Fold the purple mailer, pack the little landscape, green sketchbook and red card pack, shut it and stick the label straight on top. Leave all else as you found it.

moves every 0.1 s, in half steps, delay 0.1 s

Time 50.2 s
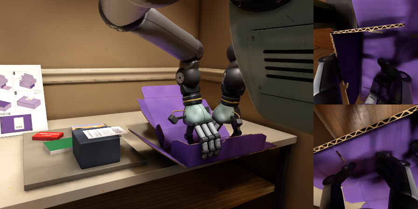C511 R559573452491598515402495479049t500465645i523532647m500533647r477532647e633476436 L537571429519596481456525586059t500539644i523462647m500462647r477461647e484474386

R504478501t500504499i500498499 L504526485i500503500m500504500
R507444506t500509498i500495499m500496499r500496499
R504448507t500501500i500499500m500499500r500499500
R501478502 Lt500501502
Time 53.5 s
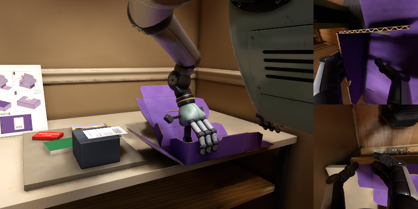C511 R604554444518598502413517454034t500473645i523525647m500525646r477525646e652449427 L537570430529588463460546579049t500531642i523465646m500465646r477465646e498475389

R496568522499500504500
R482524555499500510500
R466496569500500515500
R446490564499500516500
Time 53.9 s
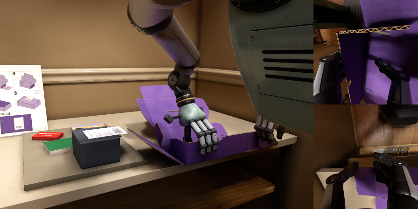C511 R603565451514599501412512454034t500473645i523525647m500525646r477525646e652456429 L537570430529588463460546579049t500531642i523465646m500465646r477465646e498475389

R427492552499500518500
R417494537499500518500
R423502513501500513500
R436508490
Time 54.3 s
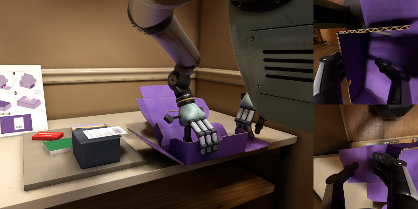C511 R587564462501600500411501454034t500473645i523525647m500525646r477525646e645457431 L537570430529588463460547579049t500531642i523465646m500465646r477465646e498475389

R439508472
R436504463e448502514
R449500458i500502500e460496509
R473498457
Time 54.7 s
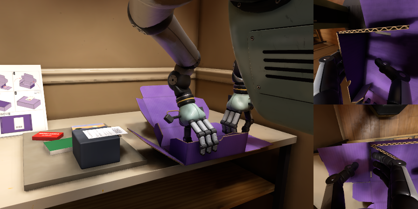C511 R574566456500600500412500453034t500473645i523524646m500525646r477525646e636459435 L537570430529588463460546579049t500531642i523465646m500465646r477465646e498475389

R493498467i500502500
R501500482
R510500509
R519500535i500502501
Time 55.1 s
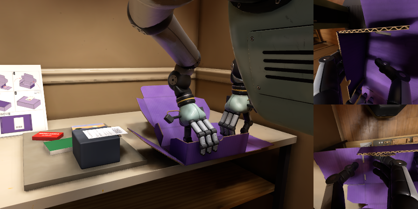C511 R573566451500600501411500454034t500473645i523524646m500525646r477525646e635458435 L537570430529588463460546579050t500531642i523464646m500464646r477464646e498475389

R544500550
R569500551
R576498547
R566498546500498500500i500499499
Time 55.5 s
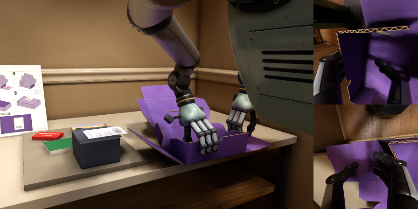C511 R584566462500600500411500454034t500473645i523526647m500525646r477525646e641459433 L537570430529588463460546579049t500531642i523464646m500464646r477464646e498475389

R532492563502480507500e516512496
R497486584505458518500
R485488566506462516500
R490494528
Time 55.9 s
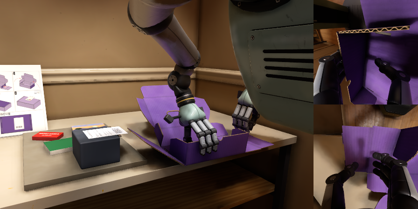C511 R589564477491600501422494437034t500473645i523525646m500525646r477525646e646461432 L537570430529588463460547579049t500531642i523464646m500464646r477464646e498475389

R497496503504496501500
R499498498502500501500
Rt500499500i500501500m500501500r500501500
R495504511501478511500t500498500i500502500m500502500r500502500
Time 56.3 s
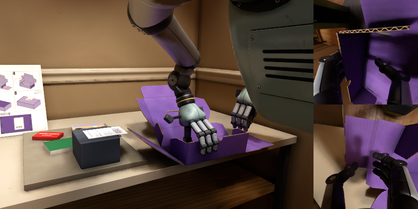C511 R588564478490599502425494434034t500473645i523525646m500525646r477525646e646461432 L537570430529588463460547579049t500531642i523464646m500464646r477464646e498475389

R487508530504448524500
R486512542504432530500t500499500
R483514545505428533500e480534511
R483514545505428533500e459534519
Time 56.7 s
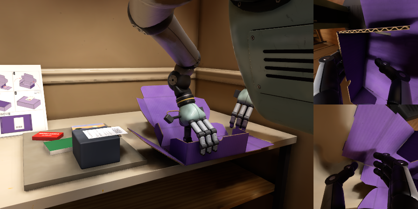C511 R585566485473596496457485411037t500472645i523527646m500527646r477527646e646463432 L537570430529588463460546579049t500531642i523464646m500464646r477464646e498475389

R483516543505428533500e429532523
R482512541506434531500
R484512535504442528500
R485508529504450524500
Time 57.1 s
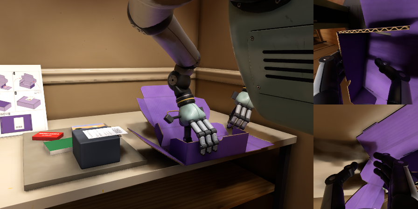C511 R582570495457588481510483402037t500472645i523527646m500527646r477527646e633470436 L537570430529588463460547579049t500531642i523464646m500464646r477464646e498475389

R474504511504468516500
R460502488503488505500
R454500479
R457498477502500501500t500502500i500499500m500499500r500499500
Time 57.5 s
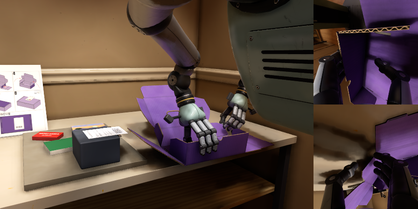C511 R575571496454585473531487406037t500472645i523527646m500527646r477527646e619477438 L537570430529588463460547579049t500531642i523464646m500464646r477464646e498475389

R481490472505492505500i500500501
R510478465509484511500t500506499i500498500m500497500r500497500
R523474465513480514500t500501500i500498500m500499500r500499500
R519480462513478514500e557486491
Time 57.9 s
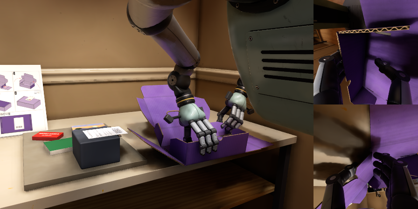C511 R573568490451583474539493408034t500474645i523526647m500525646r477525646e626472438 L537570430529588463460547579049t500531642i523464646m500464646r477464646e498475389

R505478454508486509500t500499500
R489472443
R469474448
R456480458
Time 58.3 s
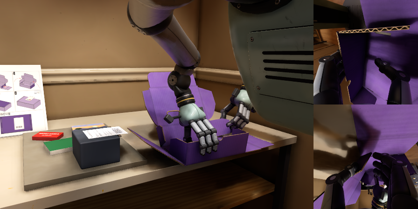C511 R573563480449582474546500411034t500473645i523525646m500525646r477525646e640468435 L537570430529588463460547579049t500531642i523464646m500464646r477464646e498475389

R449488473
R445496480m500499500
R446504487
R449512490
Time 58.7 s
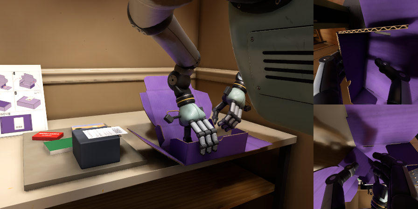C511 R562562475449582474546500411035t500473645i523525646m500526646r477525646e640467434 L537570430529588463459547579049t500531642i523464646m500464646r477464646e498475389

R457520496
R463524500
R477516502
R494504500
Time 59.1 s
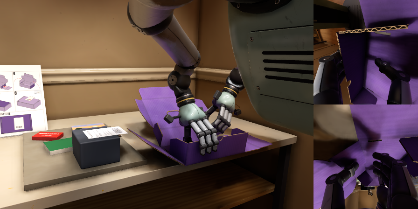C511 R553566474449582473547500412034t500473645i523525646m500525646r477525646e633470436 L537570430529588463459547579049t500531642i523464646m500464646r477464646e498475389

R529484500
R565468498
R592472499
R601486498t500498500i500502500m500502500r500502500
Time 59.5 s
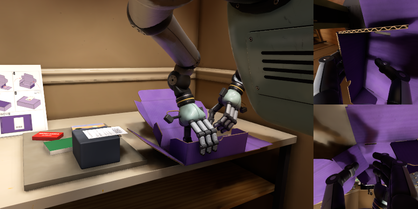C511 R562562474449582474546500411034t500474645i523525646m500525646r477525646e637468435 L537570430529588463459547579049t500531642i523464646m500464646r477464646e498475389

R581474494t500494500i500505500m500505500r500505500
R550450492498500501500t500491500i500508500m500509500r500508500
R523434492484504518500t500489500i500511500m500511500r500511500
R508436494472508534500t500488500i500512500m500512500r500512500
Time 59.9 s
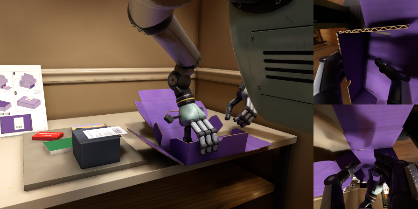C511 R577555473447580473546500411045t500468645i523531647m500531647r477531646e650464431 L537570430529588463459547579050t500531642i523464646m500464646r477464646e498475389

R503460497478506527500t500487500i500512500m500512500r500512500
R500484500490502512500t500487500i500512500m500512500r500512500
Rt500487500i500512500m500512500r500512500
Rt500487500i500512500m500512500r500512500
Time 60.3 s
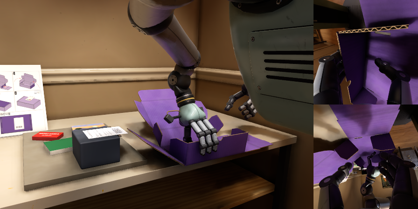C511 R578547473434567465543495410073t500455645i523545647m500545647r477545647e654466429 L537570430529588463459547579049t500531642i523464646m500464646r477464646e498475389

Rt500490500i500509500m500509500r500509500
R499500498
hold
R497500497
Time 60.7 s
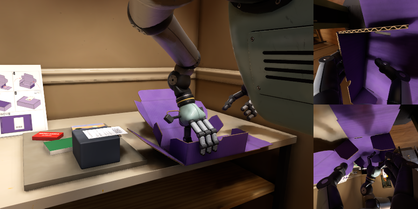C511 R577548473434567465543495410093t500444645i523555647m500555647r477555647e654466429 L537570430529588463459547579049t500531642i523464646m500464646r477464646e498475389

R497500497
hold
hold
R466502494488506521500t500498500i500503500m500502500r500503500
R436506490476512541500t500495500i500506500m500505500r500505500
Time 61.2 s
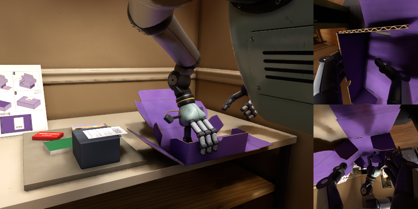C511 R577548473434567465543495410094t500443645i523555647m500555647r477555647e654466429 L537570430529588463459547579049t500531642i523464646m500464646r477464646e498475389

R435510494470516548500t500495500i500505500r500505500
R442506500469516549500
R455508506471516552500
R465514513470516548500
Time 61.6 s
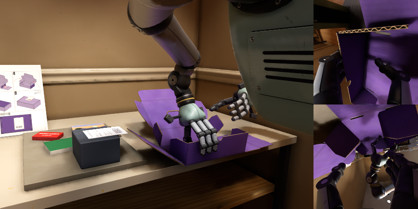C511 R563548472414534462536489408103t500439645i523560647m500560647r477560647e653485428 L537570430529588463459547579049t500531642i523464646m500464646r477464646e498475389

R473536528462514524500
R477548535456506502500
R491532510
R508506479496496501500
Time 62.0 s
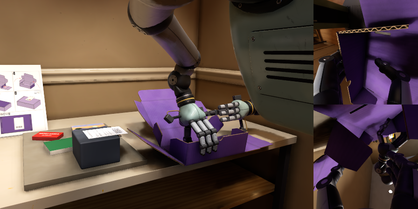C511 R557554478407507465532470410104t500438645i523560647m500560647r477560647e640503428 L537570430529588463459546579049t500531642i523464646m500464646r477464646e498475389

R522494467508494502500
R521492471512492503500
R518494472510492503500
R516496471505492504500
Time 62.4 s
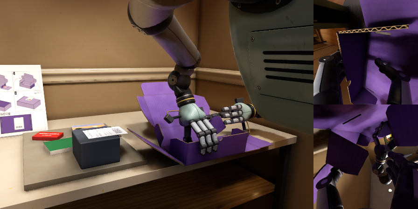C511 R560555473408507461536472411104t500438645i523560647m500560647r477560647e644502427 L537570430529588463459547579050t500531642i523464646m500464646r477464646e498475389

R518496472503490503500
R516498473504490501500
R509504482508494500500
R501512488512498501500
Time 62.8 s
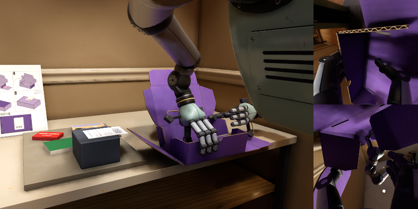C511 R564554467411507455542477412104t500438645i523560647m500560647r477560647e648500427 L537570430529588463459547579049t500531642i523464646m500464646r477464646e498475389

R498514491514500502500
R498516491514500502500
R498516491509498496500
R498520491506498493500 Lt500508502i500498500m500498500r500498500
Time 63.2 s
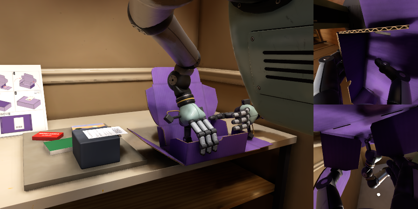C511 R564556466411510455544487411104t500438645i523560647m500560647r477560647e649499426 L537570430529588463460547579049t500531642i523464646m500464646r477465646e498475389

Lt500509503
Ri500502499 Lt500511503m500497500r500497500
R502518494502502501500 Lt500513503
Ri500503499 Lt500515503m500499500
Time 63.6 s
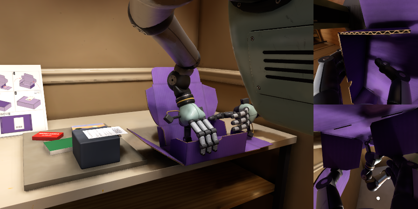C511 R564556466412514454544487411104t500438645i523558647m500560647r477560647e649497427 L537570430530588463460547579051t500532643i523463646m500463646r477463646e499475389

Ri500504499 Lt500516503
R498500499500500500500 L498500499500500500500t500517503
Ri500505499 Lt500519503
Lt500518502
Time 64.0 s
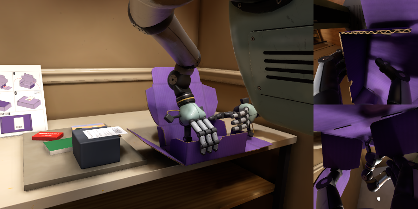C511 R564556466412515454544486411104t500438645i523560646m500560647r477560647e649497427 L537569430529588463460546579055t500534644i523463646m500462646r477462646e498475389

Lt500517501
Ri500499501 Lt500517501
Ri500498501 Lt500517501
R501506498i500497501 L498510493t500518500
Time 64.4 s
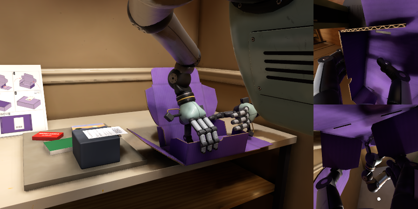C511 R564556466412515454544486411104t500438645i523564646m500560647r477560647e649497427 L537569430529588463459546579057t500537645i523463646m500462646r477462646e498475389

R502514494i500496501 L499518489496500499500
R500520492501502502500 L500524485494500498500t500518500
R500520494t500501500i500496501
Ri500498500 L498524487t500518500
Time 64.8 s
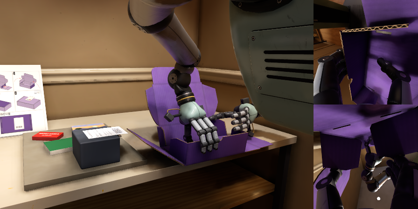C511 R564556465412514455544487411105t500438645i523561647m500560647r477560647e649497427 L537569430529588463459546579058t500538645i523463646m500462646r477462646e498475389

L498524487
hold
Ri500501500 Lt500519501
Ri500502500 L498500499500500500500
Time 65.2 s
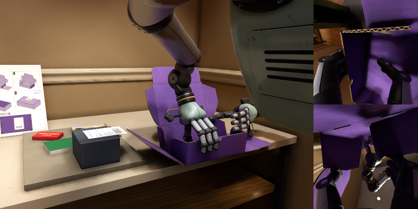C511 R564556465412514455544487411104t500438645i523558647m500560647r477560647e649497427 L537569430529589464460546579058t500538644i523463646m500462646r477462646e498475389

hold
hold
Rt500499500i500502500 Lt500511500
Ri500502499 Lt500510500
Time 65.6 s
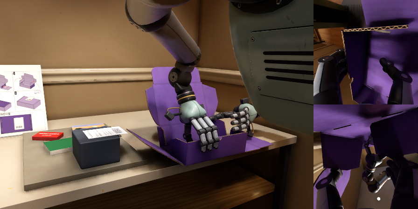C511 R563556465412514455544487411104t500438645i523559647m500560647r477560647e649497427 L537568431529589465459545580065t500545645i523463646m500462646r477462646e497474389

Lt500508500
L498500499500500500500t500507500
Ri500503499 Lt500506500
Lt500503500
Ri500503500 Lt500500501
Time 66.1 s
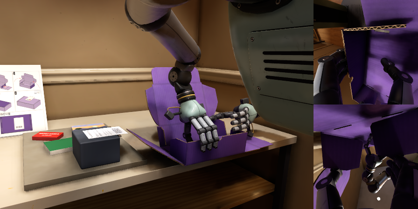C511 R563556466412514455544487411104t500438645i523560646m500560647r477560647e649497427 L537568431529589465459544580068t500547645i523463646m500462646r477462646e497473389

L499498498500500500500t500498500
Lt500497500
Lt500495499
Lt500494499
hold
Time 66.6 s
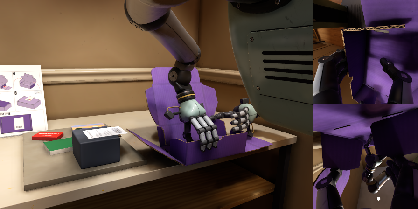C511 R563556466412514455544487411104t500438645i523561647m500560647r477560647e649497427 L537568431528589465459544580064t500544645i523463646m500462646r477462646e497473389

R505518491t500503500i500498500m500497500r500497500 L501500498t500501500i500494500m500495500r500495500
R505518489t500506501m500498500
Rt500517502i500493501m500493501r500492501
R503520490499502502500t500526500i500489501m500488501r500488501
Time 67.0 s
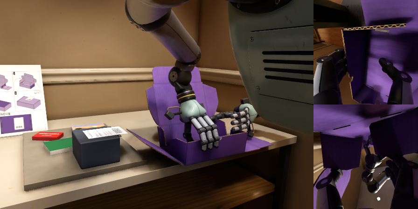C511 R564556465412514455544487411100t500440645i523557647m500558647r477558647e650497427 L537568431528589465459544580067t500543645i523458646m500459646r477458646e497473389

Rt500522500
R502518492t500512499m500493500
Rt500498500i500502500m500501500r500501500
Rt500491500i500505499m500504499r500504499
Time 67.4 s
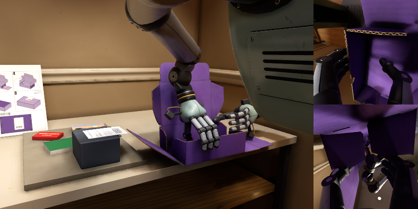C511 R564557465412514455543486411068t500461646i523546648m500547648r477547648e650497426 L537568431528589465459544580069t500544645i523457646m500458646r477457646e497473389

Rt500489500i500507499m500506499r500506499
Rt500490500i500507499r500505500
Rt500492500i500507499m500504500r500504500
hold
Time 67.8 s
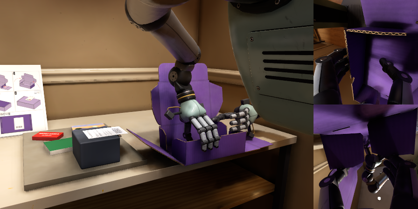C511 R564557465412514455543486411084t500451646i523549648m500552647r477553647e650497426 L537568431528589465459544580069t500544645i523457646m500458646r477457646e497473389

Rt500495499i500506499m500502500
Rt500496499i500506499r500502500
Rt500496499i500506499m500502499
Rt500496500m500502500
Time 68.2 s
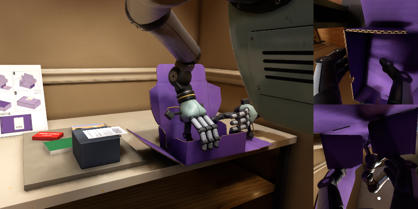C511 R564557465412514455544486411090t500447646i523550647m500555647r477555647e650497426 L537568431528589465459544580069t500544645i523457646m500458646r477457646e497473389

hold
Ri500505499
Rt500498500
Ri500505500
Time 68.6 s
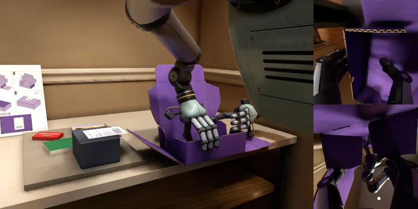C511 R564557465412514455544487411095t500444646i523552647m500557647r477556647e650497426 L537568431528589465459544580069t500544645i523457646m500458646r477457646e497473389

L499498496
L499484489505500504500
Rt500498499r500501499 L497464480511500505500t500499500i500502500m500502500r500502500e441462489
L494442477523496513500t500495500i500505500m500505500r500505500
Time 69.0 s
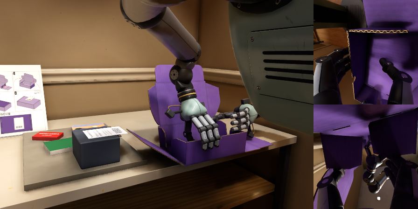C511 R564556465412514455544487411095t500444646i523553647m500557647r477556647e650497427 L537565430527591468458541581069t500544645i523457646m500458646r477457646e494472388

L491426481534490518500
Rr500501500 L476428483524472509500t500495500i500505500m500505500r500505500
L456442479505454495500t500495499i500505500m500504500r500505500
Ri500504499 L434456477498444487500t500493499i500503500r500503500
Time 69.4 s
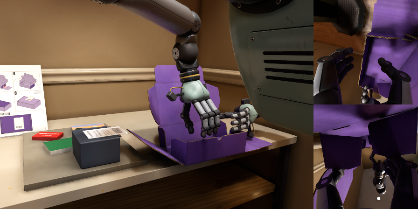C511 R564556465412514455544487411096t500443645i523553648m500557647r477557646e650497427 L533551426522597488443523579059t500540645i523462646m500463646r477462646e474461382

L421466471496442484500t500499500i500501500m500501500r500501500
L418476466494442484500t500498500i500501500m500501500r500501500
L421484465494444486500t500500501m500501500
L426492466496444486500
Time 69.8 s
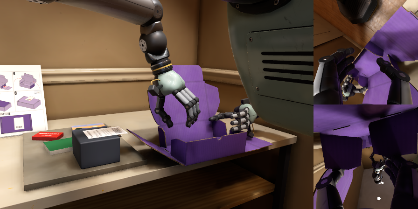C511 R564556465412514455544487411096t500443645i523553647m500557647r477557647e650497427 L517544421536593499418532548054t500536645i523464646m500464646r477465646e449464366

L428498467496442486500i500501500
L429502465494442486500
L429504465496444486500
L427506465496444486500
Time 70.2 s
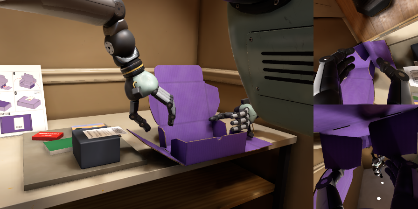C511 R564556465412514455544487411096t500443645i523553647m500557647r477557647e650497426 L501544414543589513410542508053t500536645i523465646m500465647r477465646e432471345

L427506463496442484500
L429510463496444484500
L433512464498446487500
L457508475498464493500
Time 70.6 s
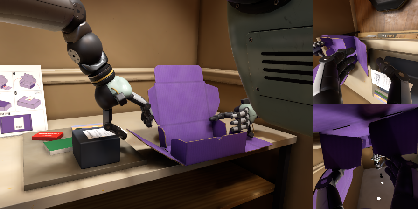C511 R564556465412514455544487411096t500442645i523553647m500557647r477557647e650497427 L485546406543585530420552469053t500536645i523465646m500465647r477465646e423476321

L486502490
L501500502
L501500502
hold
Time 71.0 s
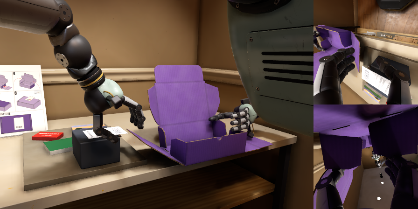C511 R564556465412514455544486411097t500442645i523554647m500557647r477557647e650497427 L481547404542584534425553460053t500536645i523465646m500465647r477465646e421477312

hold
L502498501
L503498503
hold
hold
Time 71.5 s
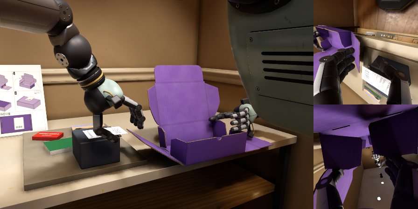C511 R564556465412514455544486411097t500442645i523554647m500557647r477557647e650497427 L481547404542584534425553461053t500536645i523465646m500465647r477465646e421477312

hold
L501540498
L499582498
L501602498
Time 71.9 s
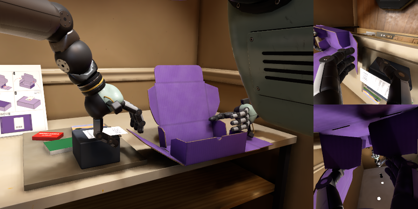C511 R564556465412514455543487411097t500442645i523554647m500557647r477557647e650497427 L481553404541585534425553461053t500536645i523465646m500465647r477465646e422478312

L504590501e506532514
L513552504
L525502513
L542458529496500507500
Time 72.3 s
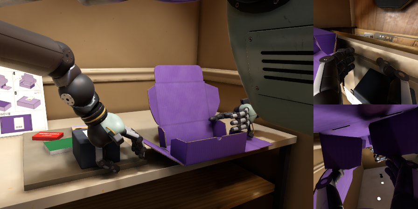C511 R563556465412514455543486411097t500442645i523554647m500557647r477557647e650497427 L482568405542585533425553461053t500536645i523465646m500465647r477465646e423485315

L554428545492500514500
L564422560489500524500
L571426572485500531500e563442666
Re499514498 L579442581482500534500e593432678
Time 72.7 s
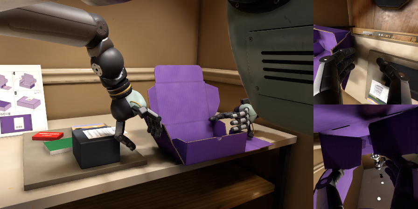C511 R563556465412514455543486411097t500442645i523554647m500557647r477557647e650497427 L494554415531591528419541458053t500536645i523465646m500465647r477465646e427481332

L578460576482500532500e611418659
L553478546490498520500e581440596
L517492513
L499498498499500502500
